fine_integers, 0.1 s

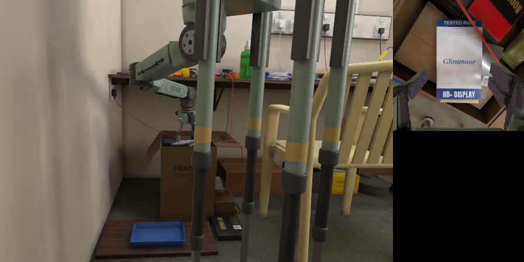R 646 -435 438, 9 -13 -99, -14 -98 12, 104. Camera -339 730 764, 61 -77 -18, -78 -62 3
64610,-43471,43762,30032,-2037,1559,10399

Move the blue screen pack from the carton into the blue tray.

64538,-43569,42967,30010,-2036,1628,7797
